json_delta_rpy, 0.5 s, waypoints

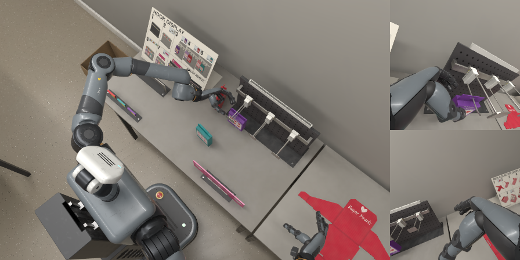R 480 -472 360, 32 71 -63, 91 -42 -2, 96, tips 17 -13 122, 29 106 123, 6 107 125, -18 107 121. L 630 71 205, 13 -89 -44, -97 -20 12, 53, tips 16 -12 124, 27 -81 125, 6 -82 125, -13 -40 67. Base. Camera 176 -340 1584, 19 29 -94, 76 -65 -5

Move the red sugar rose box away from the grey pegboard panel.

{"right": {"position": {"x": 0.3, "y": -0.1, "z": -0.2}, "thumb": {"thumb_x": 0.0, "thumb_y": 0.1, "thumb_z": 0.0}}, "left": {"position": {"x": -24.7, "y": 23.0, "z": 22.2}, "rotation": {"roll": -20.3, "pitch": 24.0, "yaw": 11.3}, "grip": 0.56, "thumb": {"thumb_x": 0.1, "thumb_y": -0.1, "thumb_z": 0.0}, "index": {"index_x": -0.3, "index_y": 0.0, "index_z": 0.0}, "middle": {"middle_x": 0.0, "middle_y": -0.1, "middle_z": 0.0}, "ring": {"ring_x": -0.1, "ring_y": -0.2, "ring_z": -0.3}}, "base": {"forward": 0.1, "left": 0.0, "turn_left": 0.0}}
